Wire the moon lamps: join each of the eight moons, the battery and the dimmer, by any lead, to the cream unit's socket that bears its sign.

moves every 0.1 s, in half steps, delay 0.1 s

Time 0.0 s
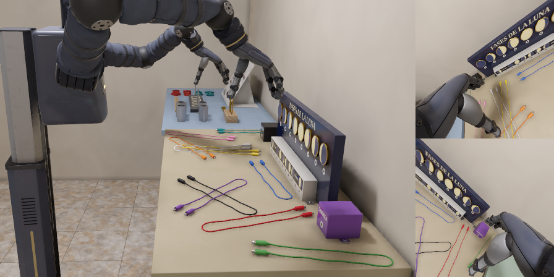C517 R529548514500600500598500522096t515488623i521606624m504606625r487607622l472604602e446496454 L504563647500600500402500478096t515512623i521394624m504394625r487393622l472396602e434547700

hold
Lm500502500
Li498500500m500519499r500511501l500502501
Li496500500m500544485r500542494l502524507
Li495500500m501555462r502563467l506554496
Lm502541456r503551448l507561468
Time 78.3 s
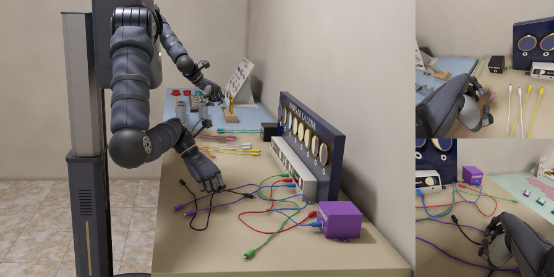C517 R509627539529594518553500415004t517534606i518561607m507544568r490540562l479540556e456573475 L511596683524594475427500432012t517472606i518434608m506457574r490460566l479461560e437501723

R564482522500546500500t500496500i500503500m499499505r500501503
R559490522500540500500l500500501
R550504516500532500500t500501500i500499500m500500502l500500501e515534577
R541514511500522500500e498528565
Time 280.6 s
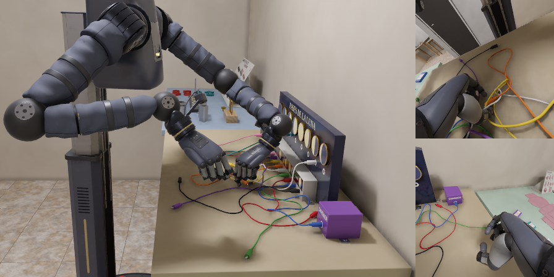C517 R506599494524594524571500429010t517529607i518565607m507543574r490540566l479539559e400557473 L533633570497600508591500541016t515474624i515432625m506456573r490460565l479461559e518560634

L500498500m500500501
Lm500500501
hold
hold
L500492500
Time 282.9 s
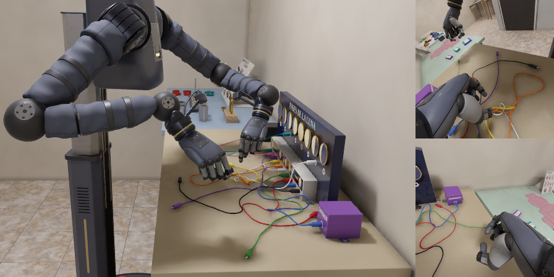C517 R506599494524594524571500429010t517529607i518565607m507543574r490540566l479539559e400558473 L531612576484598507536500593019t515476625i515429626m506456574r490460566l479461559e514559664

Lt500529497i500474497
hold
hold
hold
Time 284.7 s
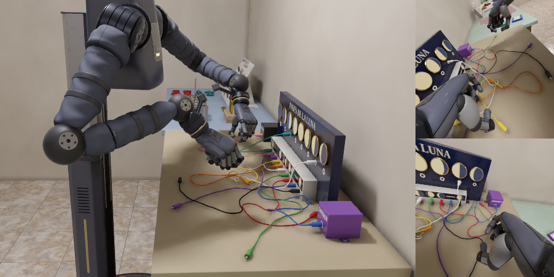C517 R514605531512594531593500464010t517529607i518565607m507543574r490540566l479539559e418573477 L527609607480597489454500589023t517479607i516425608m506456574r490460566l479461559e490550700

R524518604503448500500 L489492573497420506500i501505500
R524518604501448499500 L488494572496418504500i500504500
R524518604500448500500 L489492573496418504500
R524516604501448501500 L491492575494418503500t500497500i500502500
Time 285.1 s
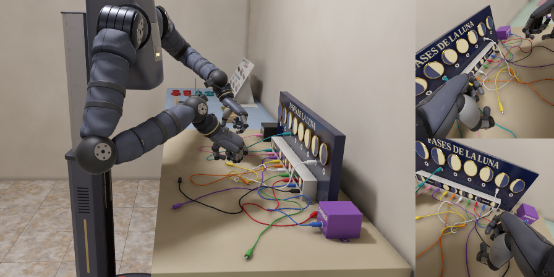C517 R518609555500594533600500502010t517529607i518565607m507543574r490540566l479539559e434580482 L524607623488596476411500546017t517477606i517433608m506456574r490460566l479461559e472540713

R524516604503448500500 L491492578494418503500t500496500
R525516605503450500500 L489492579494420500500t500499500
R525516605501452501500 L489492579496424498500t500498500i501504499m500500499r500500499
R524516604500452500500 L491492578496430498500i500501500m500500499r500500501
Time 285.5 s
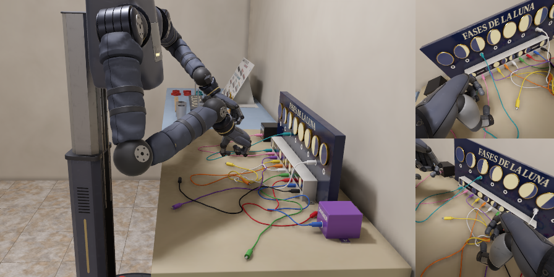C517 R523613578486594531592500540010t517529607i518565607m507543574r490540566l479539559e454584490 L522604640504595469401500488014t517474606i517434608m506456574r490460566l479461559e461530718

R524518604501456499500 L491494572497440500500t500497499i500503499r499500500
R522520603503460500500 L492496565497452500500t500499500i499498500m500500501r500500501
R518524593501466501500 L494496552499466499500m500500501
R516530578501472501500 L495496538500476500500
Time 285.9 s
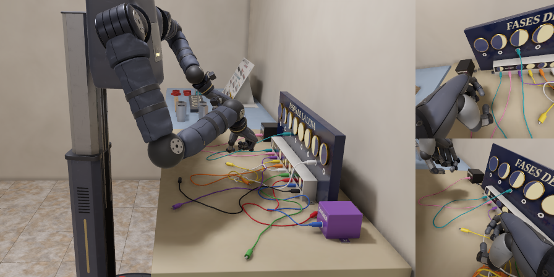C517 R527617600477594524574500567010t517529607i518565607m507543574r490540566l479539559e473584504 L521603655518594470414500449011t517472606i518435607m506456574r490460566l479461559e461520720

R511538558503480500500 L497498520
R503544538501486499500 L500500506500496500500
R499540520
R498530507503498500500
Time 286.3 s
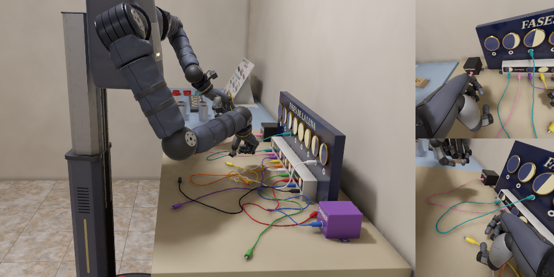C517 R529626611474594521563500577010t517529607i518565607m507543574r490540566l479539559e481583516 L521603658520594471418500442012t517472606i517434607m506456574r490460566l479461559e462516720

R497516500
R497504500500500500500
R500500500
hold
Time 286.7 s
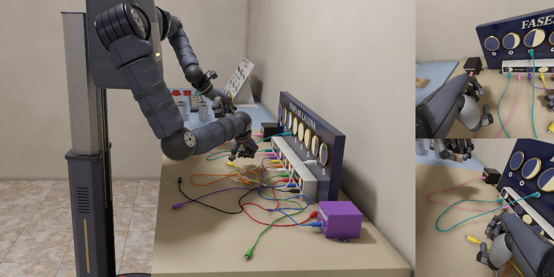C517 R528629612473594521563500578010t517529607i518565607m507543574r490540566l479539559e480583517 L521603658520594472418500442012t517472606i517434607m506456574r490460566l479461559e462516720

R500500500t500499500i500501500
R494508505
R486516511
R483522514t500499500
R484526512
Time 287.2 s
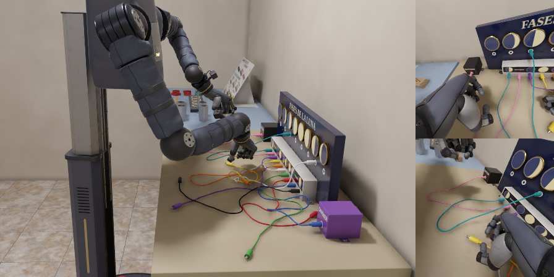C517 R527631613473594521563500578011t517529607i518566608m507543574r490540566l479539559e480584518 L521603658520594472418500442012t517472606i517434607m506456574r490460566l479461559e461516720

R488524508
R493520504
R496516501
R497512500
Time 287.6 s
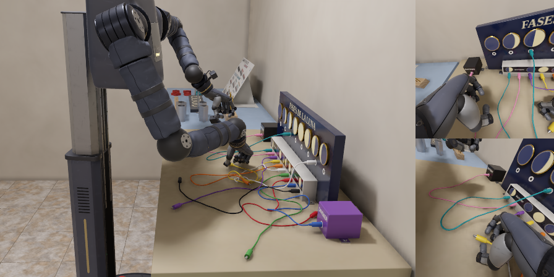C517 R524636615473594521563500578012t517528607i518566608m507544574r490540566l479539559e478585520 L521603658520594472418500442012t517472606i517434607m506456574r490460566l479461559e461516720

hold
R499500501
hold
hold
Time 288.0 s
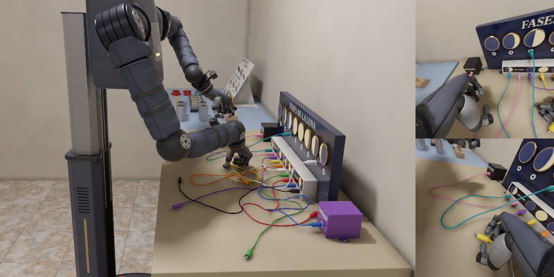C517 R524637615473594521563500578012t517528607i518566608m507544574r490540566l479539559e477585520 L521603658520594472418500442012t517472606i517434607m506456574r490460566l479461559e461516720

R500500500500498500500t500504500i500496500
Rt500505500i500495500
hold
R499500499i500495500
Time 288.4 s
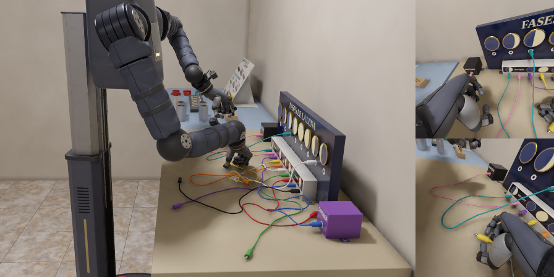C517 R524637615473594521562500578008t517531607i518563608m507543574r490540566l479539559e477585520 L521603658520594472418500442012t517472606i517434607m506456574r490460566l479461559e461516720

Rt500502500i500495500
Ri500495500
Rt500499500i500499500
R500498500t501508495i502492495m500500499r500500498l500500499
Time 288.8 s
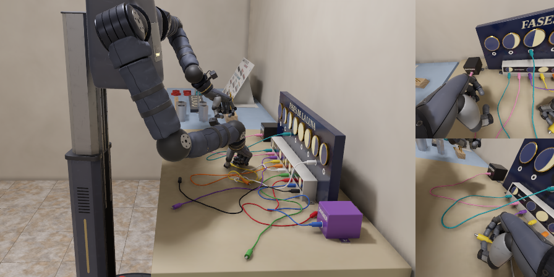C517 R524637615473594521562500578003t517533607i518558608m507543574r490540566l479539559e477585520 L521603658520594472418500442012t517472606i517434607m506456574r490460566l479461559e461516720

R500486500t503518489i504484488m500500497r500500497l500500497
R499472501500502500500t504524484i505479484
R491458505499512501500m500500497r500500497
R480450511496524504500t503523485i505477484m500500497r500500497l501501498
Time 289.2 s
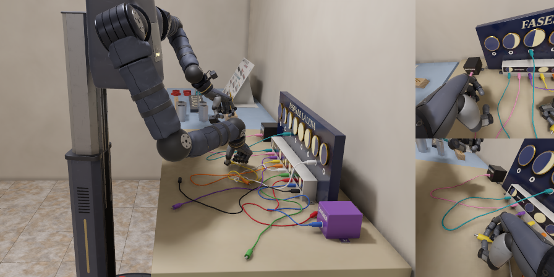C517 R524634615473594521563500578000t518535605i519557607m507544571r490540564l479539557e477585519 L521603658520594472418500442012t517472606i517434607m506456574r490460566l479461559e461516720

R460448524494536505500m500500497l501501498
R442450538493548507500i505477483m500500497r500500497l500501498
R435450545491558511500t503523484m500500497l500500498e431522567
R439446543490566512500i505477482m500500497r500500497l500500498e457510568
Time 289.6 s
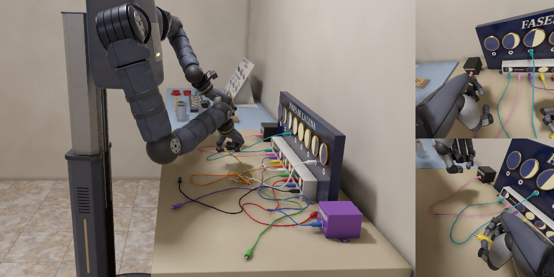C517 R516623620476594524581506559000t518536606i519557608m507544568r490540560l479540554e468589525 L521603658520594472418500442012t517472606i517434607m506456574r490460566l479461559e461516720

R468444527493570513500e497496555
R503448506494570514500m500500497r500501498l500501498e530488541 L500500500
R536464480498568516500e549484523
R556482461498568516500e556480505
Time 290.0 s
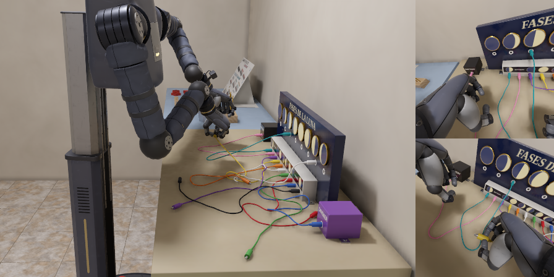C517 R509611626481593531598517510000t518536606i519557608m507544565r491540558l479541552e465589537 L520602659520594472418500442012t517472606i517434607m506456574r490460566l479461559e462516720

R562494452499568517500m500501499r499501499l500501499e558478495
R561498451502568514500e556478489
R562502450505568514500e551478485
R562502450507568513500r500502499e549476485
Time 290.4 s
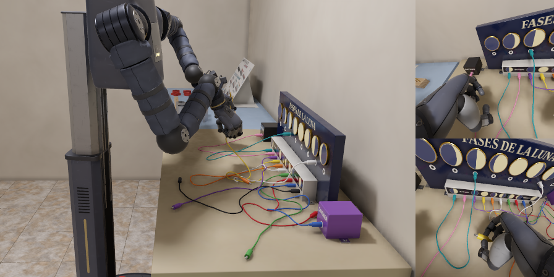C517 R522609617489591540588528461000t518536606i519557608m507544563r490542556l478542551e477585536 L520603659520594472418500442012t517472606i517434607m506456574r490460566l479461559e462516720

R562504447508568512500e547476483
R565504444510568510500e546476479
R567502443511568509500e546472476
R568502444511564509500e543470476
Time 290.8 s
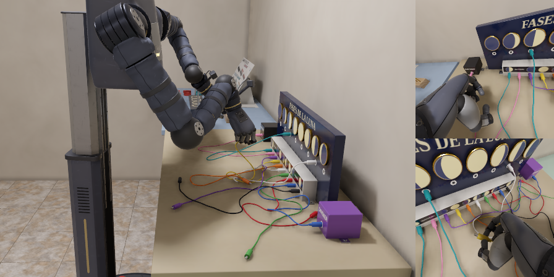C517 R537610606504588548554538425000t518536606i519557608m507545562r490543556l478542551e487580532 L520603659520594472418500442012t517472606i517434607m506456574r490460566l479461559e462516720

R567504448511556506500e529480484
R565502455510548505500e522484491
R556502466508536503500e526480492
R549502476506526500500e523480495
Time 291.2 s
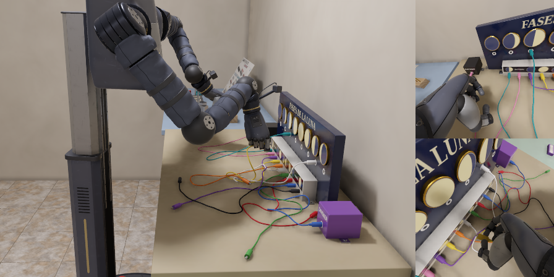C517 R552610594521584550516547413000t518536606i519557608m507545562r490543556l478542551e494575528 L520603658520594472418500442012t517472606i517434607m506456574r490460566l479461559e462516720

R541500486503518500500e523480498
R531498495e524478496
R516500499500502500500e516486496
hold
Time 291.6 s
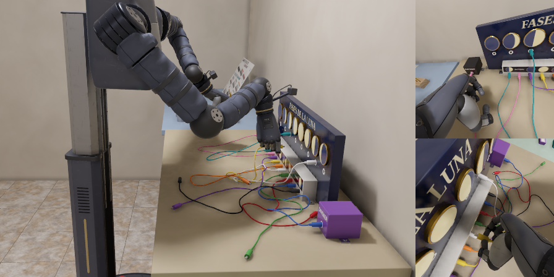C517 R562610591527583549503550413000t518536606i519557608m507545562r490543556l478542551e500570528 L520603658520594472418500442012t517472606i517434607m506456574r490460566l479461559e462516720

hold
hold
hold
hold
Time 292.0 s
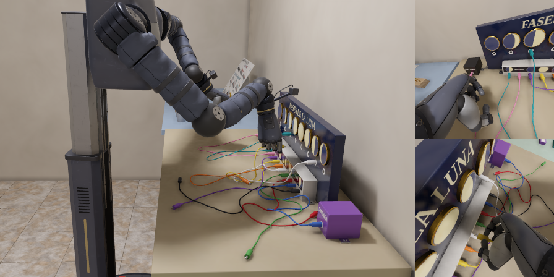C517 R562611591528583549503550413000t518536606i519557608m507545562r490543556l478542551e500570527 L520603658520594472418500442012t517472606i517434607m506456574r490460566l479461559e462516720

hold
R517500501
R534498501501502501500e521476508
R542498501t504523485i506477481e532464505
R544500500e532462505
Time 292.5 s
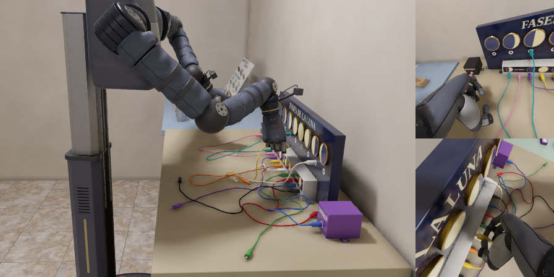C517 R567610591527583549502550413000t518536606i519557608m507545562r490543556l478542551e503567528 L520602659520594472418500442012t517472606i517434607m506456574r490460566l479461559e462516720

R537500501e525468506
R525498501e520476506
R517498501e514482503
R513500499500502500500e511484503
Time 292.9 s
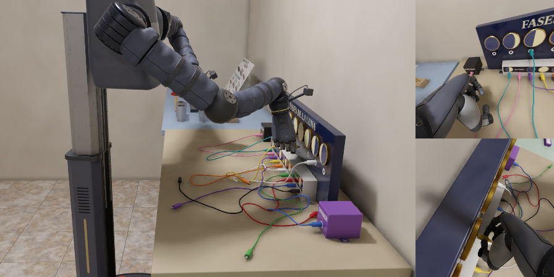C517 R574611591527583549502550413000t518536606i518557608m507545562r490543556l478542551e508560530 L520603659520594472418500442012t517472606i517434607m506456574r490460566l479461559e462516720

R513498499e514484506
R510500502500504503500e511484509
R514498500500508506500e512480516
R518498502500510506500e514478520
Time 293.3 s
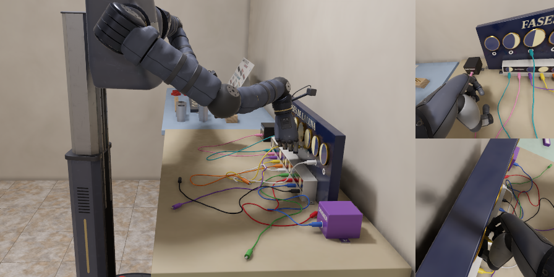C517 R576610592527583548499550413000t518536606i518557608m507545562r490543556l478542551e511557531 L520602658520594472418500442012t517472606i517434607m506456574r490460566l479461559e462516720

R523498501500510506500e514476520
R525500501500510506500e512474522
R527500499e512476519 L504500499
R530498499t505523484i506477482e511478514
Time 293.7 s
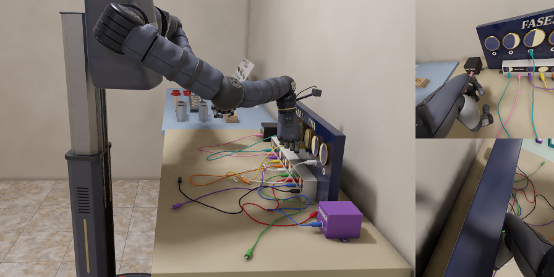C517 R578610592527585546490550414000t515536605i518557608m507545562r490543556l478542551e513552535 L520602658520594472418500442012t517472606i517434607m506456574r490460566l479461559e462516720

R528498501e510478513
R527498499e508480509
R521498499500498497500e507486499
R513498499502496496500e509492489
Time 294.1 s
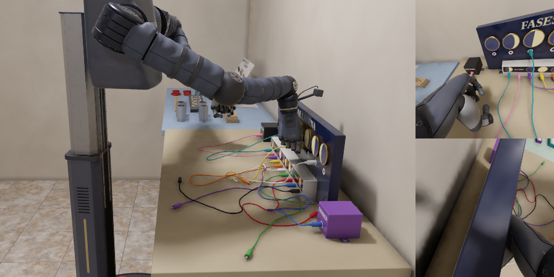C517 R579610592527585546490550414000t512537604i518558608m507545562r490543556l478542551e515550536 L520602658520594472418500442012t517472606i517434607m506456574r490460566l479461559e461516720

R507498499502494496500e506494483
R504498499500494497500
R503498500
hold
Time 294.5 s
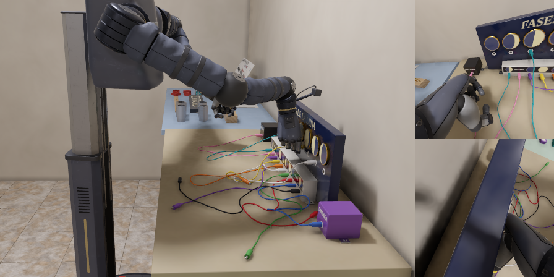C517 R579610592528584547494550414000t513537605i518557608m507545562r490543556l478542551e515549532 L520602658520594472418500442012t517472606i517434607m506456574r490460566l479461559e462516720

R506498500500498500500
hold
R501500499500500500500
hold
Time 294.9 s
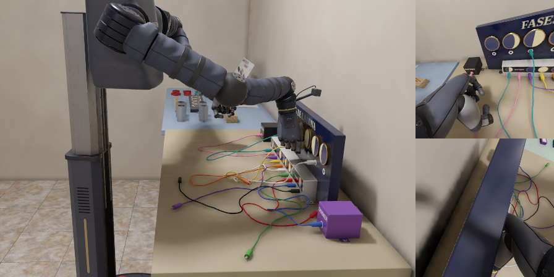C517 R579610592527584547495550414000t514537605i518557608m507545562r490543556l478542551e515549532 L520602658520594472418500442012t517472606i517434607m506456574r490460566l479461559e462516720

hold
hold
R500500500
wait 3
Rt506522486i506477483
R503500500t503511494i503488493
R506498500t500499500i500499500e504490502
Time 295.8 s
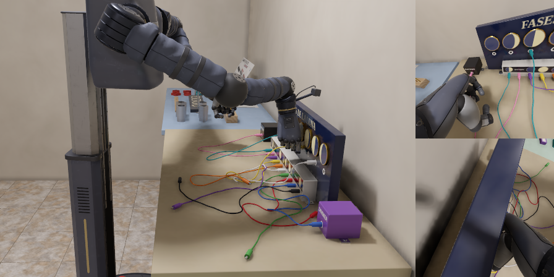C517 R579610592527584547495550414000t514537605i519557608m507545562r490543556l478542551e515550532 L520602658520594472418500442012t517472606i517434607m506456574r490460566l479461559e461516720

Rt500498500i499501500e506488500
Rt499497500i495502499
R504502502500498500500t500496500i498503499
Rt501493501i499506499m500499503r500498502l500499502
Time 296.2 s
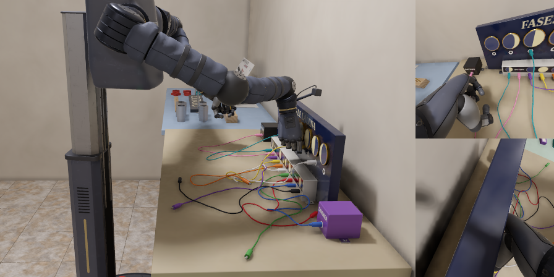C517 R580610592527584547495550414003t514534605i519560609m507545562r490543556l478542551e516548532 L520602658520594472418500442012t517472606i517434607m506456574r490460566l479461559e461516720

Rt502495501i499506499m500499507r500499504l500499503
Rt503498501i500503500m500499509r500498507l501498506
Rl500499504
Ri500499500m499500505r500500504
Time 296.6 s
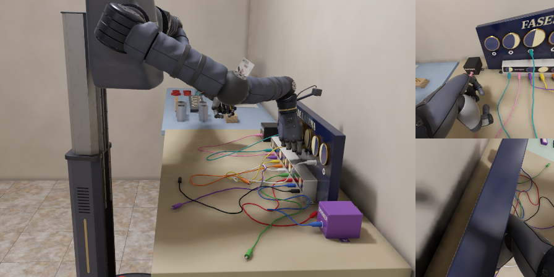C517 R580610592527584547495550414011t516529606i518565608m507543570r490541561l478540555e516548532 L520602658520594472418500442012t517472606i517434607m506456574r490460566l479461559e461516720

R494494497r500500502l500500502 L502502490
R485484492t501500500r500500502 L504506472
R469476488 L504510452
R452472487497498500500r500500502l500500501 L506512437
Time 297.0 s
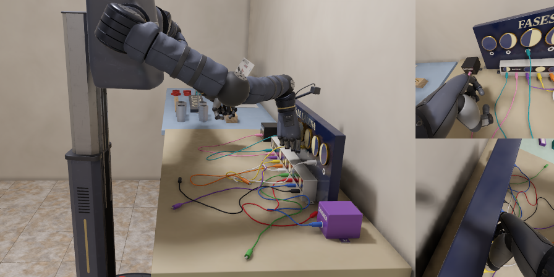C517 R577608591527584547495550413010t517529606i518565608m506543574r490541564l478540558e516548530 L521603654520594472418500442012t517472606i517434607m506456574r490460566l479461559e460522720

R431476485494494500500r500499501 L509516422500502500500
R414484482494488500500r500499501e490514446 L511518410
R410492466492484500500l501500501e486510436 L512520401500502500500
R415496442487482498500e482508426 L512520398500504500500
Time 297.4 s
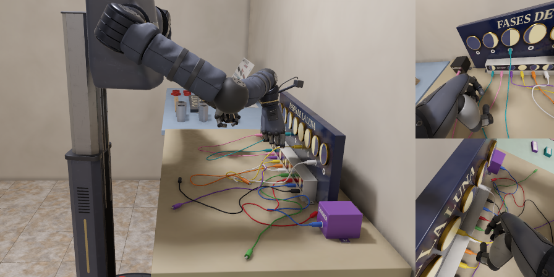C517 R561603587525585545502547412010t518529606i518565608m506543574r490540566l478540558e514551519 L523607637519594471418499443012t517472606i517434607m506456574r490460566l479461559e456551710

R427498423487480498500l501499501e479502416 L512520398
R438500410487480498500e474496409 L512520398501502499500
R445500406486478497500e470488407 L512520398500504500500
R448500404485476495500e466482408 L513520400500504500500
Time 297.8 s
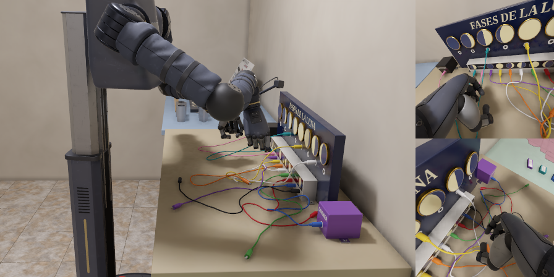C517 R546603569521589540516538409010t518529606i518565608m506543574r490540566l479539559e510551501 L526612614519594471416500445012t517472606i517434607m506456574r490460566l479461559e461574690

R449500405485476492500e460478408 L513522403
R449500405485474492500e455474411 L512522401500502500500
R449500405485474492500e448470412 L511526410
R449500405486476491500e438466413 L509532422500502500500
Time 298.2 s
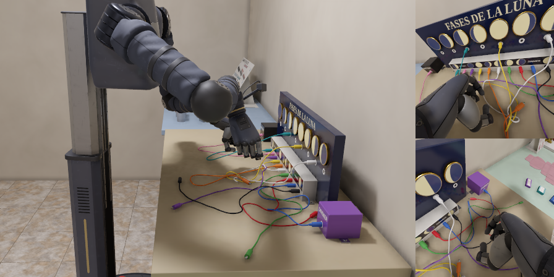C517 R535603548519592534535526410010t518529606i518565608m506543574r490540566l479539559e501546480 L529617592518594471415500447012t517472606i517434607m506456574r490460566l479461559e467586669

R448500406486476491500e428464414 L507538441
R448498406486476491500e416460417 L507540458
R451498407489476491500e402454419 L505538476
R451500407490478490500e389448426 L502532490
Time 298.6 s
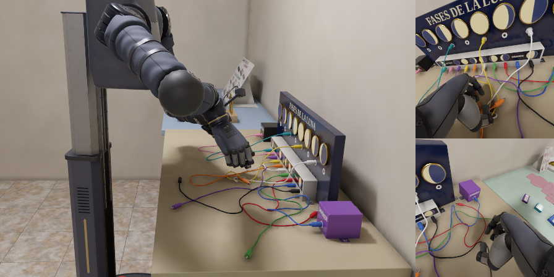C517 R523603527520594528553514416010t518529606i518565608m506543574r490540566l479539559e485538461 L531625580518594471415500447012t517472606i517434607m506456574r490460566l479461559e469589656

R449500408490480490500 L500520497500502500500
R450500412492482491500 L499508501
R456500421493484493500
R462498431495488494500
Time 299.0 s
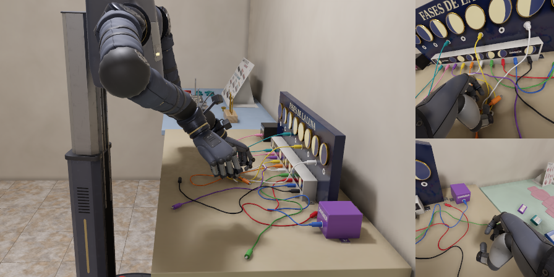C517 R513603507523594525566504425010t518529606i518565608m506543574r490540566l479539559e459526447 L531629580518594471414500448012t517472606i517434607m506456574r490460566l479461559e469589655

R469500444496492496500
R479500457499494496500
R487500471
hold
